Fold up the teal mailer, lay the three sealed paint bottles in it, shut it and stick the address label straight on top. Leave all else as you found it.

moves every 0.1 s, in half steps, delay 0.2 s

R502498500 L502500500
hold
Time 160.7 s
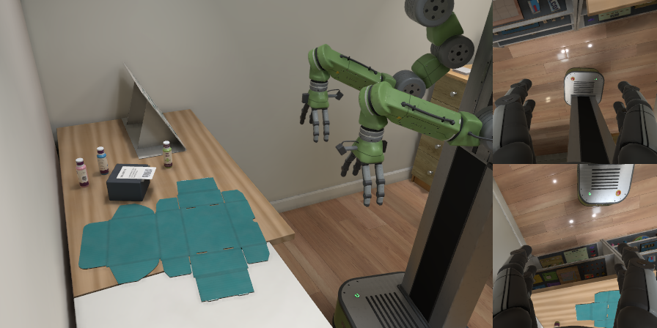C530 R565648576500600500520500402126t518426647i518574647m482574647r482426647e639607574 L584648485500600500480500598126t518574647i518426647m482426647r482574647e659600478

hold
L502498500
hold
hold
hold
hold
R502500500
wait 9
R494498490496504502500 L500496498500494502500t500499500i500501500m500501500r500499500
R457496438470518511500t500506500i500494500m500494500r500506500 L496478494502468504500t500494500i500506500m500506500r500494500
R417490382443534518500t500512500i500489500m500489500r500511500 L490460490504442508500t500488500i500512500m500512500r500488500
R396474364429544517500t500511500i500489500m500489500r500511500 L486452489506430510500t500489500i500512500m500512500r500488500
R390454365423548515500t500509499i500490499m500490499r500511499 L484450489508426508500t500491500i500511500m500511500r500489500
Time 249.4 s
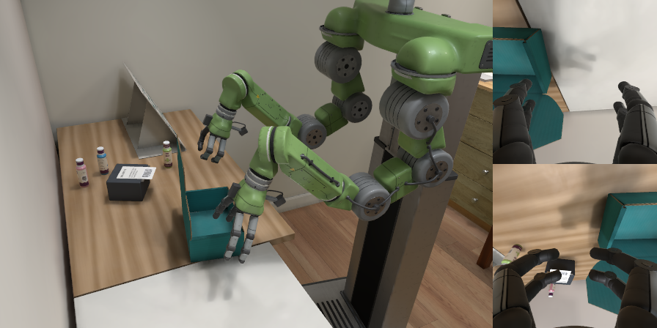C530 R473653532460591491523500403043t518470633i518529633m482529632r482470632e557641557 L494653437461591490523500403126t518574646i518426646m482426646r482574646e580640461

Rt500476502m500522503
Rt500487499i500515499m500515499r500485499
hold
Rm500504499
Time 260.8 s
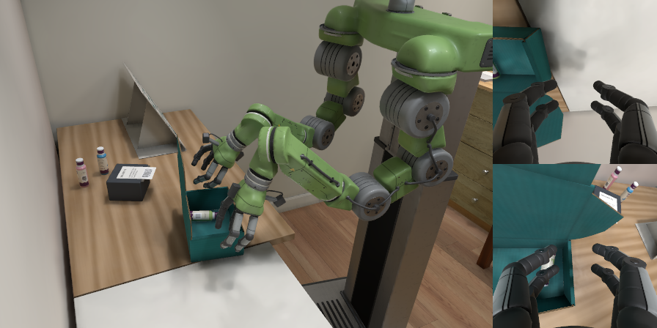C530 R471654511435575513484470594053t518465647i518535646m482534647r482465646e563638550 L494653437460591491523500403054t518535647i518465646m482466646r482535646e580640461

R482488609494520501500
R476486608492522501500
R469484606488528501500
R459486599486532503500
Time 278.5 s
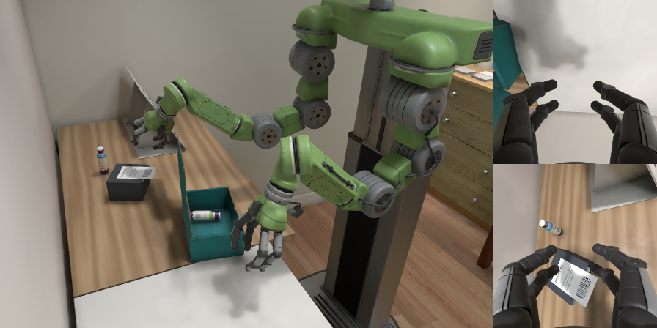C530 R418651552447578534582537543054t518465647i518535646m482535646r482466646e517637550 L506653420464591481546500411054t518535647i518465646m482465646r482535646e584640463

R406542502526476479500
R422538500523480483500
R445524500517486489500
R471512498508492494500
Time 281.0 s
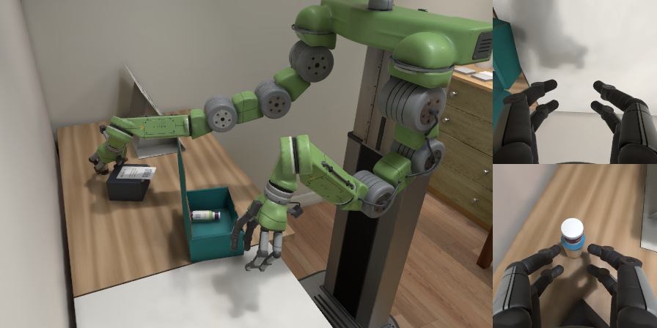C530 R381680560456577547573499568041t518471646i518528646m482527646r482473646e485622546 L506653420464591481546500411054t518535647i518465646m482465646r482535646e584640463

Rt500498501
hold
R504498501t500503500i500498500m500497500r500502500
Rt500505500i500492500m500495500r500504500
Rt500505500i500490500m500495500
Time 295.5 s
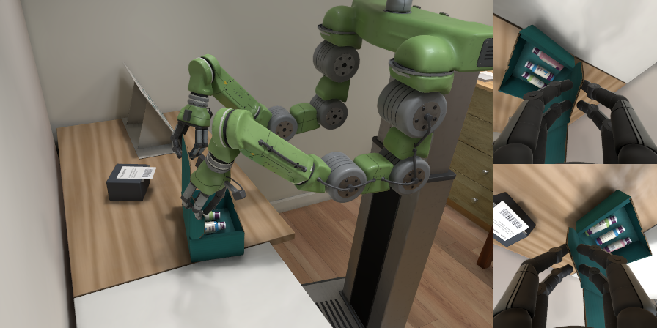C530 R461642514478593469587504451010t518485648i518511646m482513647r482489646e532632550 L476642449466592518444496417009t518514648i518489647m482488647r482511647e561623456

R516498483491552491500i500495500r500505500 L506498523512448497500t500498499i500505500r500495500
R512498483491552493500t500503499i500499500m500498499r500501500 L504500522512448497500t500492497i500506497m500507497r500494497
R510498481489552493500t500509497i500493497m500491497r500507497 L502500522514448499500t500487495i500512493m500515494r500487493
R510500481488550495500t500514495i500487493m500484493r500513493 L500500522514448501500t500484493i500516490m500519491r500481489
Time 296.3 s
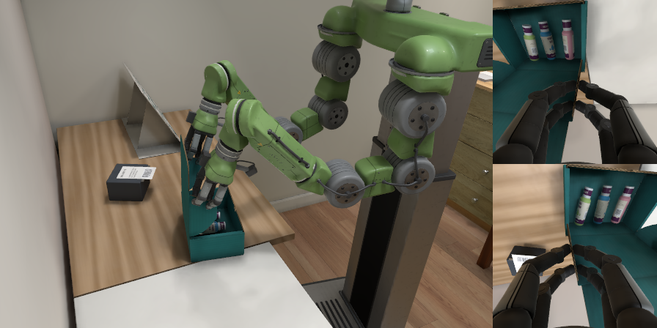C530 R465642507466591477527486405000t519489646i518503645m482508646r482494646e536640545 L477642456459591505518514403000t519511646i518497645m482493645r482507646e564632462

R539520508491498535500r500517491 L539520512493502535500
R537522507491498535500 L537522511493502535500
R534526507493498535500 L533526511491502535500
R534530507493500537500 L531528511491502537500
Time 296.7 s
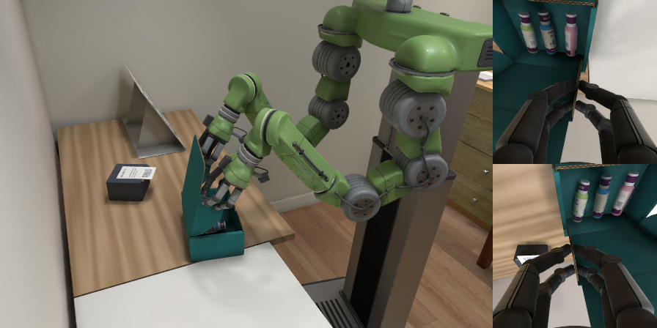C530 R472645508446580474523484404000t519489646i518503645m482508646r482494645e547655548 L483645458440580499522516404000t519510646i518496645m482493645r482506646e579645465

R532532507491500537500 L531532511491502537500
R528534507491498537500 L527534510491502537500
R526536504491498537500 L523536508493502537500
R524538504491500537500 L523538508493500537500
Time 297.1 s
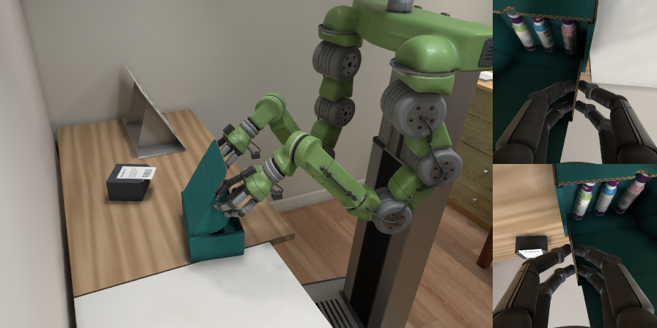C530 R478650510427561470527486405000t519489646i518503645m482508646r482494645e570665560 L490650460421561495518514403000t519510646i518496645m482493645r482506646e602656467

R522540506491500537500 L521538508491500537500
R520540506491498537500 L520540506491500537500
R516542503493498537500 L516542501491500537500
R516542501493498535500t500508497i500487494m500487494r500514494e534470545 L514540503491502535500t500492497i500512494m500513494r500486493e532498497
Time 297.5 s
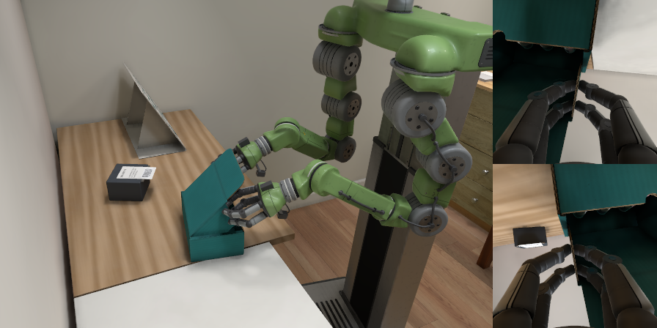C530 R482657511413537467530487406000t519490646i518504645m482508646r482494645e591663577 L494657461408537491514513402000t519510646i518496645m482492646r482506646e626657467

R512530499496498522500t500502499i500495498m500495498r500505498e518482524 L510530505494502522500t500498499i500505498m500505498r500495498e526494496
R506514499499496508500t500499500i500501500m500501500r500499500e507494509 Lt500501500i500501500m500500499r500501500
Rt500499500e502500500 Lt500501500i500499500m500499500r500501500
Rt500499500i500502500m500502500r500499499 Lt500501500i500498500m500498500r500501500
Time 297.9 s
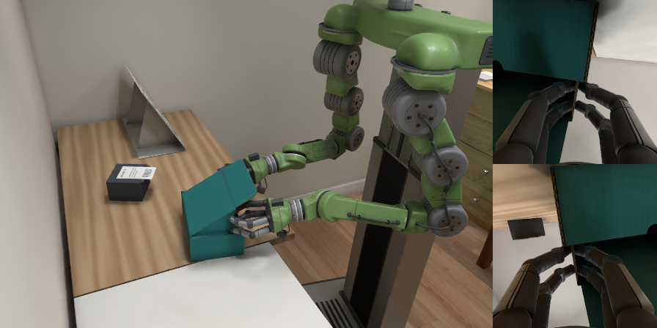C530 R485663511408515465534489407000t519489646i518504645m482508646r482493646e599659587 L497664462402515490511510401000t519511646i518496645m482492646r482507646e636655466

Rt500498500i500502500m500503500r500499500 Lt500502499i500497499m500497500r500501499
Rt500494499i500508500m500506500r500493499 Lt500505499i500492500m500493500r500507499
Rt500493500i500510501m500507500r500490500 Lt500508500i500489501m500493501r500510500
Rt500492500i500510501 Lt500508501m500494501
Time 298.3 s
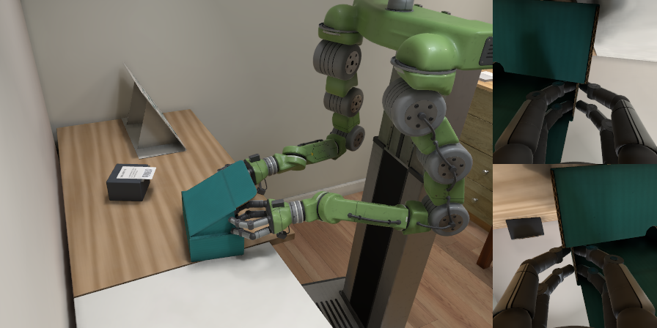C530 R486663511408514464535490407003t519487646i518506645m482510646r482491646e599658587 L497664462401514491511510401003t518513646i518494645m482490646r482509647e636655466

R500502500t500494501m500504501r500495501 Lt500507501i500494501r500504501
Rt500498501r500499501 Lt500500501m500498500
Rt500502500 Lt500497500i500498500
R498496500500502498500t500504500 L500496498500500498500t500496500
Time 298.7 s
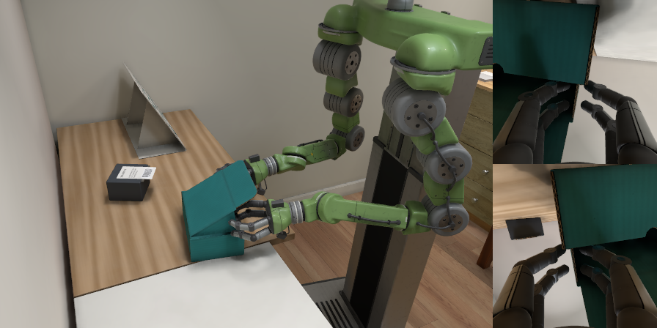C530 R486664511408514464535490407022t519479646i518516646m482517646r482482646e599658587 L497664462401514491511510401022t518522646i518484646m482483646r482518646e636655466

R490478501504502482500 L492478495504500482500
R488460499507500466500 L488460497509500467500
R504456498509498467500 L504456502509502467500t500499500
R522462506506498476500t500499500i500502500m500501500r500499500 L522462502504502476500t500503500i500496500m500496500r500503500
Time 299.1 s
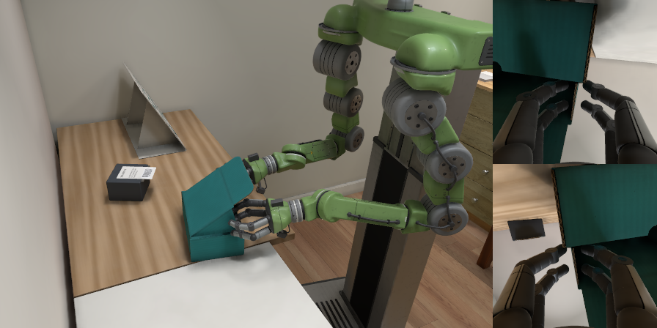C530 R484662512408519465533489406020t519481647i518517646m482518647r482482647e598659585 L496662461402520490512511401020t519519646i518482646m482482646r482518647e634655466

R532466519503500488500 L538470497501500488500t500509500i500491500m500491500r500509500
R535468529505502494500 L546474484501498494500t500514500i500486500m500486500r500514500
R518468542511506495500 L532480453495494488500t500516500i500483500m500483500r500517500
R495466550515510493500 L513486423490490479500r500513500e448526537
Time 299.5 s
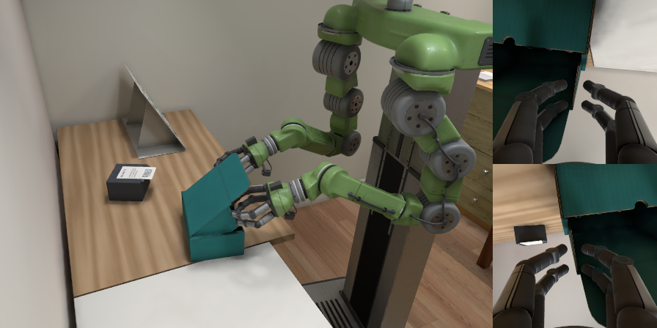C530 R488654513414537466532487406022t519481647i518519646m482518647r482482647e595660582 L500654461408537492513512402026t518522647i518479646m482479646r482521647e632654467

R479466550517510493500 L498488409490490479500e419538529
R474470544517508493500 L492492415490492481500
R479478530510508497500 L493494439493492485500t500501500
R490488517506506499500 L501496466497494492500
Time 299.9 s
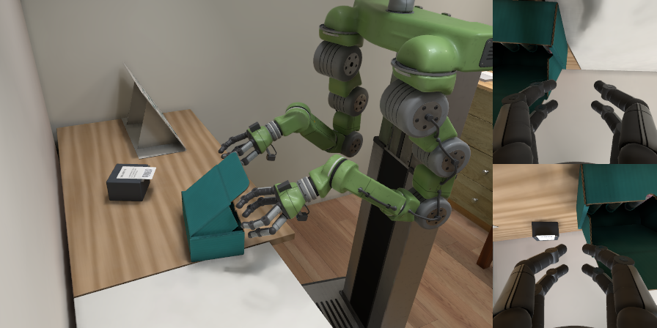C530 R489647523414544474527495404023t519481647i518519646m482519647r482481647e595661578 L505651447413547485519505402057t518537647i518463646m482464646r482537647e625657474

R499494510 L503496486498498496500
hold
hold
hold
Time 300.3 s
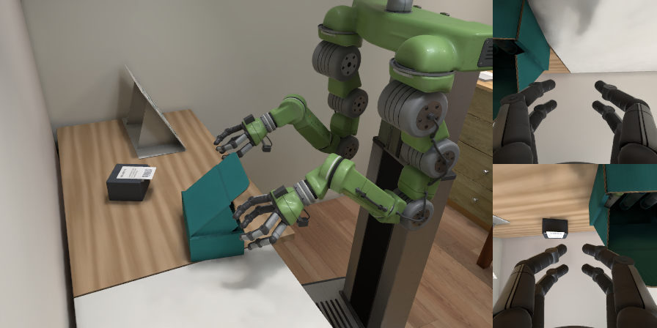C530 R486644528414547480523500403023t519481647i518519646m482519647r482481647e591662574 L504650438417553481523501403059t518538646i518462646m482463646r482538647e616659474

hold
hold
L500500500
R500500498 L500500500
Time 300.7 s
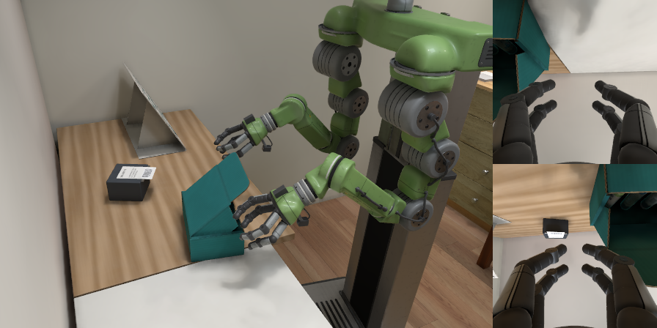C530 R486644528414547480523500403023t519481647i518519646m482519647r482481647e591662574 L504650438417553481523500403059t518538646i518462646m482463646r482538647e616659474

hold
R500500500 L500500500
hold
hold
R534490505526484502500 L495498489477522488500t500506500i500494500m500494500r500506499
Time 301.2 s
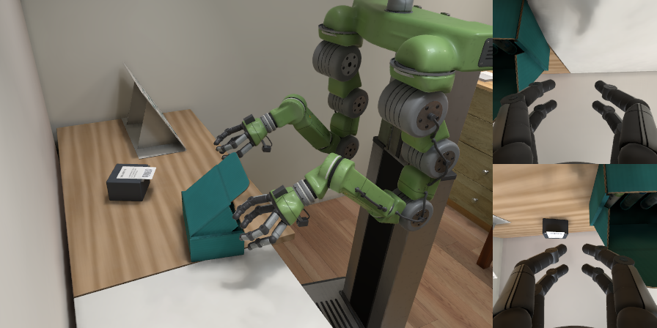C530 R486644528414547480523500403023t519481647i518519646m482519647r482481647e591662574 L504650438417553481523500403059t518538646i518462646m482463646r482538647e616659474

R566482508554468503500 L488496479454544474500t500511500i500489500m500488500r500511499
R578478507562462504500e529454555 L486490475447550469500t500516500i500484500m500484500r500516500
R574476503562462506500 L484490476447552469500t500513500i500486500m500486500r500514500
R560474485558460507500 L482490476445552469500
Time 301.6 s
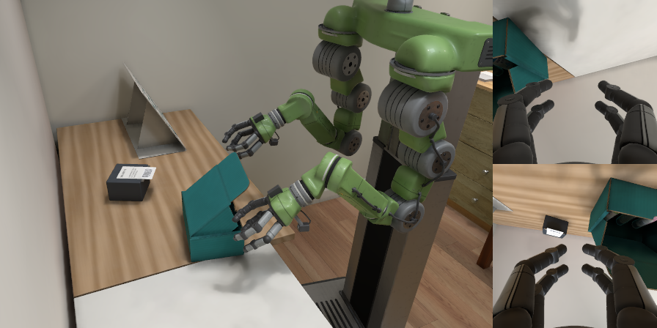C530 R495642529416551479537524410023t519481647i518519646m482519647r482481647e594659578 L502650435421559486501477403074t519545647i518455646m482455647r482544646e609659472

R541474464551458511500 L480490478445552469500i500496500
R518470433545454514500 L474490482447552469500
R502468412539448516500 L467490483448554471500
R499474405537446515500 L459494488456560476500
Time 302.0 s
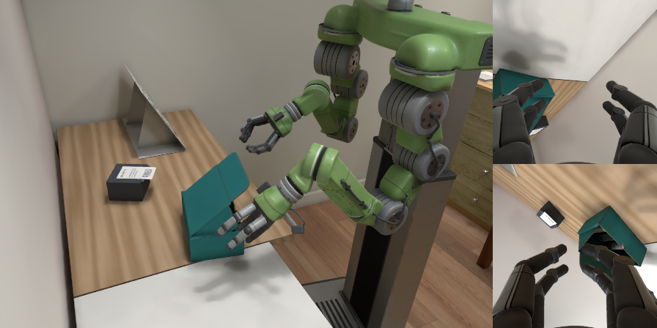C530 R506637524419554476557559443023t519481647i518519646m482519647r482481647e593651588 L498648430431571488457446427095t519556647i518444646m482444647r482556646e595655465

R502482408537444515500 L448498493468568481500
R508492412537442517500 L438500498473574484500
R509500422535444517500 L432500502477576486500
R506504452521464510500 L429500506477576486500
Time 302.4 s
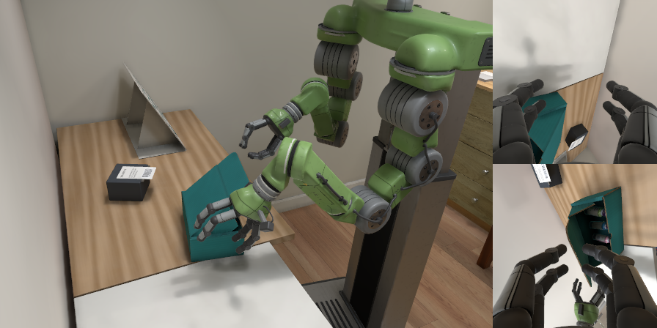C530 R506632503426555460563577488023t519481647i518519646m482519647r482481647e582651577 L488648428440580496423441474095t519556647i518444646m482444647r482556646e580648458

L429500510477576486500
L428500514477578486500
Re512484519 L430502516479576488500
L435506526481572488500
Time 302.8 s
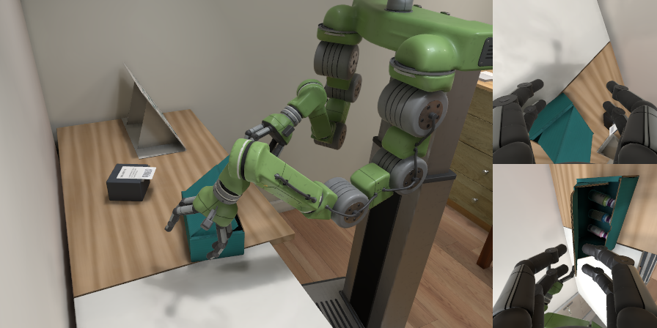C530 R507632494432556453558580512023t519481647i518519646m482519647r482481647e579650572 L473649430454588514418452531095t519556647i518444646m482444647r482556646e563637450

Re507488511 L442512541485568491500e458468498
L454524562495560493500
L465534581505552494500
L470538592509550495500
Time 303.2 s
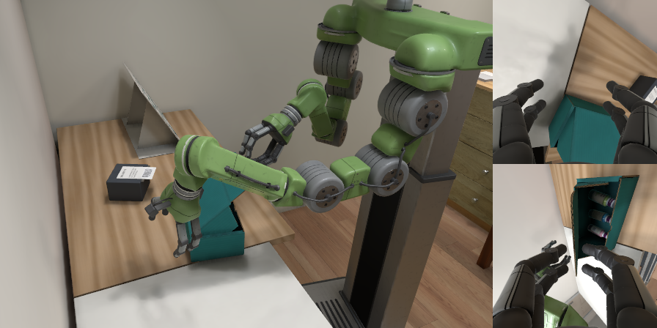C530 R507632495432556453558580511023t519481647i518519646m482519647r482481647e581648574 L458652440474593525447464577095t519556647i518444646m482444647r482556646e543622447

R504498500 L474540592510546497500
L480548583508538497500
L490560567506526499500
L501572550504514500500
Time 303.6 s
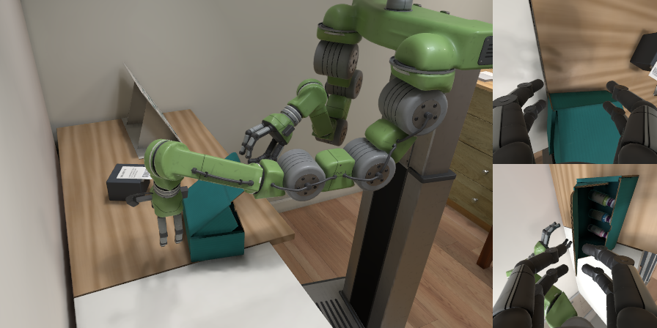C530 R508632495432556452558581511023t519481647i518519646m482519647r482481647e581648574 L453660457487592537471461588095t519556647i518444646m482444647r482556646e536619451

L511576535
L516556522
L519530512
L521514508
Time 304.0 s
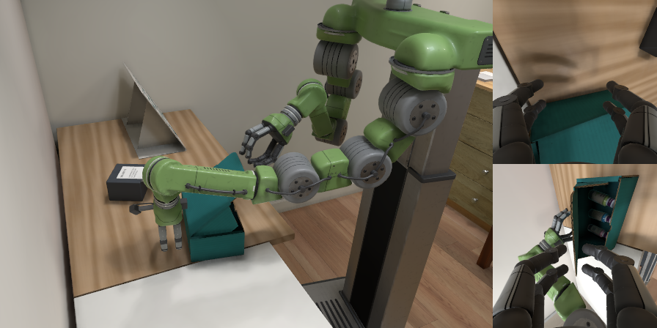C530 R507632495432556452558580511023t519481647i518519646m482519647r482481647e581648574 L454675467492591540479460589095t519556647i518444646m482444647r482556646e534624455

L522508506
L514502503
hold
hold
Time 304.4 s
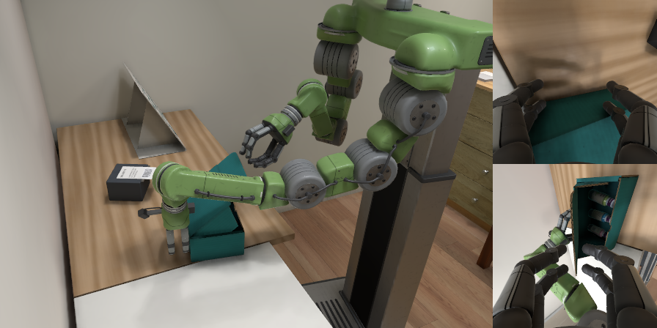C530 R508632495432556452558580511023t519481647i518519646m482519647r482481647e581648574 L457678468491591540479459589095t519556647i518444646m482444647r482556646e539629457

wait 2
L504498500
R504498500
L504498500
hold
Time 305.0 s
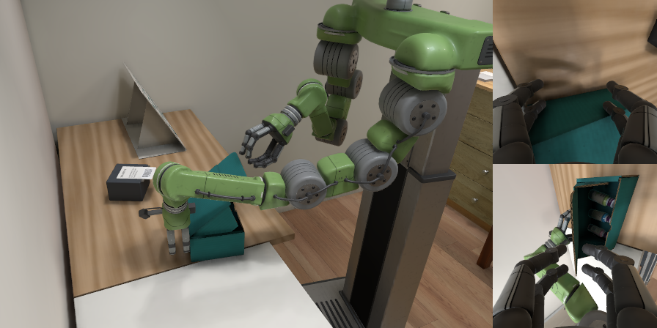C530 R507632495432556452558580511023t519481647i518519646m482519647r482481647e581648574 L458678469491591540479459589095t519556647i518444646m482444647r482556646e539629457

hold
R490510499491496507500t500503500i500498500m500497500r500503500
R478518498483492513500t500505500i500496500m500494500r500505500
R474518498479488510500t500505500r500505500
R478516498482486504500t500505500i500496500m500494500r500505500
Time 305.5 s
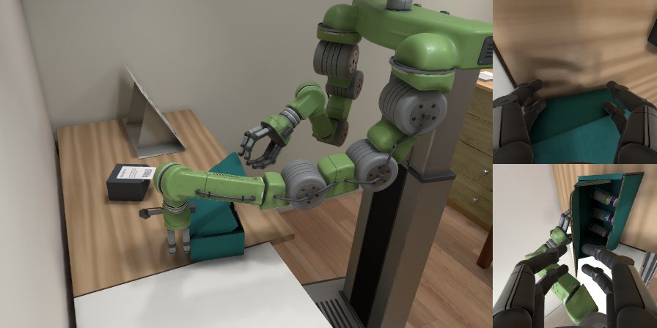C530 R506634494431552449555583509021t519482647i518519646m482518647r482482647e582649575 L458678468491591540479459589095t519556647i518444646m482444647r482556646e539629457

R488510499488492501500t500505500i500496500m500494500r500505500
Rt500505500i500496500m500494500r500505500
Rt500505500i500496500m500494500r500506500
R502496500t500505500i500496500m500494500r500506500
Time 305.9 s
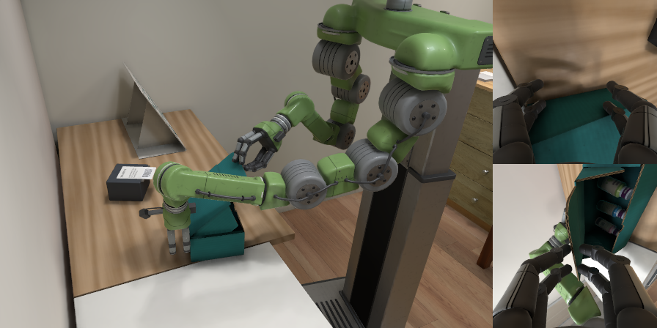C530 R502636493434543439553585504010t519489647i518514646m482511647r482488647e588652577 L458678469491591540479459589095t519556647i518444646m482444647r482556646e539629457

R490486497496502500500t500501500i500496501r500506500
R478474494494506497500i500496500m500498499
R472470493495506493500t500499499i500495500
R474472494497504492500t500506497i500494497m500491496r500508496
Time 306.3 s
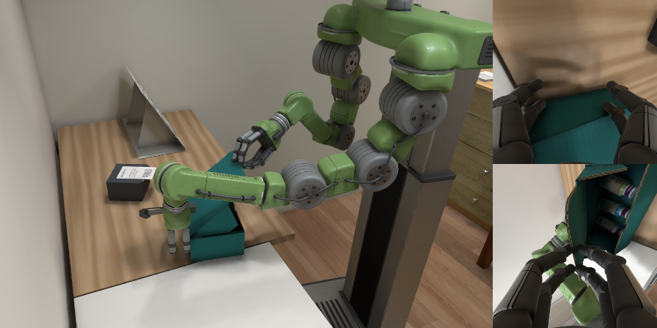C530 R500634493433543439553585501003t519491647i518510647m482507648r482493648e587652576 L458678469491591540479459589095t519556647i518444646m482444647r482556646e539629457

R490488497502500500500t500515493i500483491m500478489r500520489
R508508501505494509500t500523488i500473483m500468480r500530480
R518522506511490511500t500520490i500478487m500473484r500525485
R520532506515488509500t500521489i500475485m500471482r500527483 Lm500499500
